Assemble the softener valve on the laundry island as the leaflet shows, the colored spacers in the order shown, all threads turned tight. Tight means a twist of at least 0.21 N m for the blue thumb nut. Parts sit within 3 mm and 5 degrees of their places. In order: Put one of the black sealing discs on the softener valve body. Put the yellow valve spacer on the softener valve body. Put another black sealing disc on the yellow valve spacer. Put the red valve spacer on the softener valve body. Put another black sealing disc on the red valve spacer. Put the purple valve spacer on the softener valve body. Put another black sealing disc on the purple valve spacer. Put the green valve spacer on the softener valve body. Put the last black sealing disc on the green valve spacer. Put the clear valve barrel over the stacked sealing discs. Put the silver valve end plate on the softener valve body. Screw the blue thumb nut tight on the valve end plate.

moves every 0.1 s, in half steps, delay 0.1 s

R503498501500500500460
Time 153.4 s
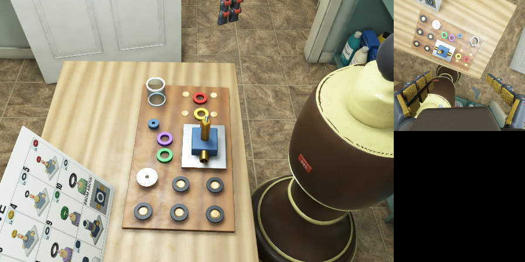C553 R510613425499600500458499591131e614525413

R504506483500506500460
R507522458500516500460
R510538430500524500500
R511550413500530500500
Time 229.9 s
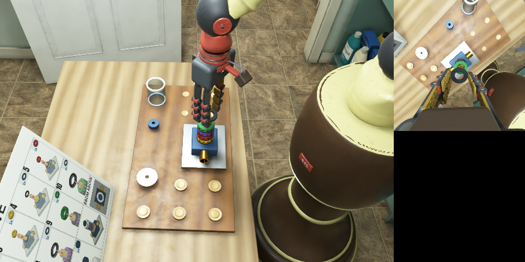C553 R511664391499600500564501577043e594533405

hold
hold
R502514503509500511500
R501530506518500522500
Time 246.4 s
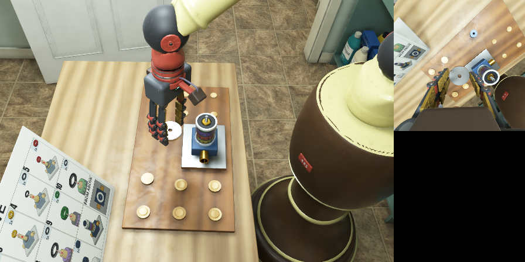C553 R490664378499600499564501577054e579540399

R584500558
R570500548
R553500535
R528500518
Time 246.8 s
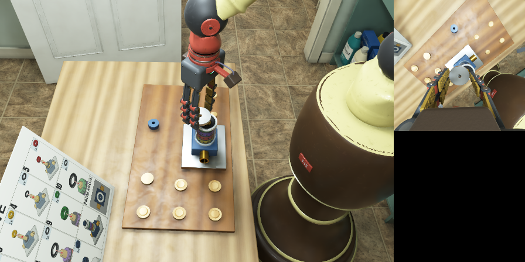C553 R507664390499600499564501577054e592534405

hold
hold
hold
R504496502
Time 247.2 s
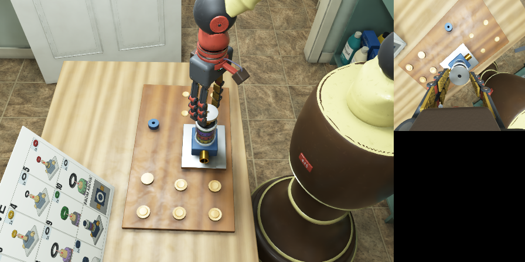C553 R510665392500600500564500577054e594534406

hold
R505494504
R505494504
hold
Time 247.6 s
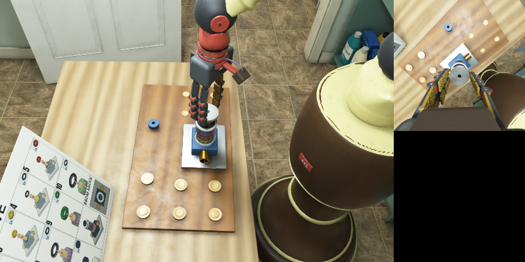C553 R510664392500600500564500577054e594533406

hold
R502508499
R500516500
R501518502
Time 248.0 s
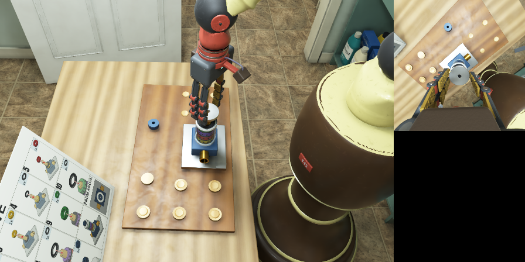C553 R510665392500600500564500577054e594533406

R501514502
R503518501
R504522502500500500517
R504516502
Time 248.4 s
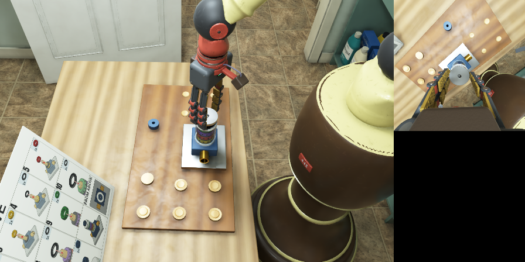C553 R510669392499600500564500577054e592535405

R503506501
hold
hold
hold
